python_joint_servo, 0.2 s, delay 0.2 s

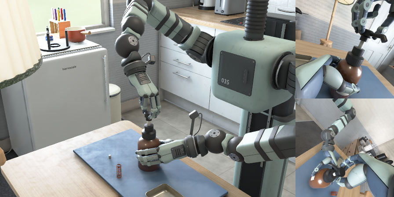R joints 132 27 56 98 25 -38 -80, 478 -22 993, 0 1 -100, 10 100 1, 27, tips 11 19 104, 21 58 105, 4 59 106, -8 36 47. L joints 88 40 53 123 -29 40 -27, 478 -21 874, 17 -92 -34, -98 -19 0, 70, tips 13 0 105, 18 -83 105, 3 -82 105, -10 -82 102. Torso joints 645. Base. Camera 1004 659 1417, -56 -73 -40, -79 61 0
right.servo_j([2.309, 0.466, 0.969, 1.713, 0.438, -0.656, -1.399])
right.gripper.move(0.027)
right.move_thumb(0.011, 0.019, 0.104)
right.move_index(0.021, 0.058, 0.105)
right.move_middle(0.004, 0.059, 0.106)
right.move_ring(-0.008, 0.036, 0.047)
left.servo_j([1.527, 0.696, 0.931, 2.149, -0.511, 0.693, -0.480])
left.gripper.move(0.070)
left.move_thumb(0.013, 0.000, 0.105)
left.move_index(0.018, -0.083, 0.105)
left.move_middle(0.003, -0.082, 0.105)
left.move_ring(-0.010, -0.082, 0.102)
torso.move(0.645)
base.move(0.000, 0.000, 0.000)

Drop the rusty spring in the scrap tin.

right.servo_j([2.413, 0.503, 0.967, 1.684, 0.473, -0.783, -1.393])
right.gripper.move(0.044)
right.move_thumb(0.012, 0.011, 0.105)
right.move_index(0.020, 0.067, 0.105)
right.move_middle(0.005, 0.068, 0.106)
right.move_ring(-0.008, 0.034, 0.055)
left.servo_j([1.637, 0.875, 0.874, 2.233, -0.441, 0.576, -0.467])
left.gripper.move(0.061)
left.move_thumb(0.013, -0.005, 0.105)
left.move_index(0.018, -0.075, 0.106)
left.move_middle(0.003, -0.077, 0.105)
left.move_ring(-0.010, -0.076, 0.102)
